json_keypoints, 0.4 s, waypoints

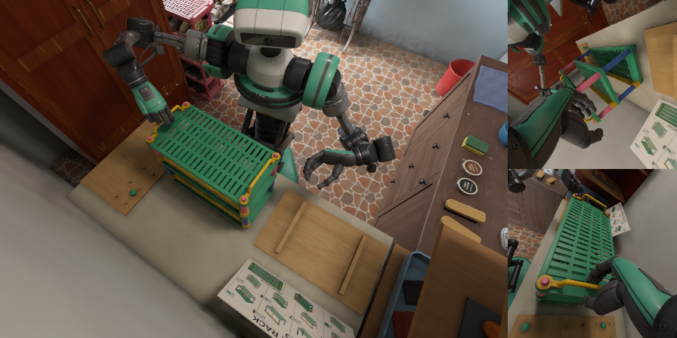R 406 -234 1153, -10 -2 -100, 51 86 -7, 24, tips 15 27 124, 23 66 126, 7 66 126, -10 40 65, -22 39 59. L 418 299 1114, 91 -35 -22, 40 88 27, 34, tips 15 -22 124, 21 -71 125, 4 -71 125, -13 -72 121, -27 -74 109. Base. Camera 793 245 1820, -43 -17 -89, -39 92 1
{"right": {"points": [417.7, -232.0, 1272.7, 395.0, -253.2, 1154.7, 417.1, -215.7, 1151.8], "thumb": [14.9, 27.2, 124.5], "index": [23.2, 65.8, 125.5], "middle": [6.6, 65.9, 125.5], "ring": [-9.8, 40.2, 65.3], "little": [-21.5, 39.0, 59.3]}, "left": {"points": [308.8, 340.9, 1141.3, 428.9, 322.8, 1121.8, 407.4, 275.8, 1107.2], "thumb": [15.4, -22.4, 124.5], "index": [20.8, -71.1, 125.0], "middle": [4.4, -71.0, 125.3], "ring": [-12.8, -71.9, 121.2], "little": [-27.2, -73.6, 109.3]}, "base": [0.0, 0.0, 0.000]}

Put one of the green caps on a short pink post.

{"right": {"points": [434.8, -243.5, 1311.1, 411.6, -265.2, 1193.0, 435.8, -225.7, 1190.1], "thumb": [14.9, 26.1, 124.5], "index": [23.2, 67.8, 125.5], "middle": [6.6, 67.9, 125.5], "ring": [-9.9, 40.7, 65.0], "little": [-21.3, 39.0, 59.9]}, "left": {"points": [308.8, 341.1, 1141.3, 428.9, 323.0, 1121.7, 407.4, 276.1, 1107.1], "thumb": [15.6, -22.3, 123.9], "index": [20.8, -71.6, 125.1], "middle": [4.4, -71.0, 124.7], "little": [-26.9, -73.4, 109.3]}}
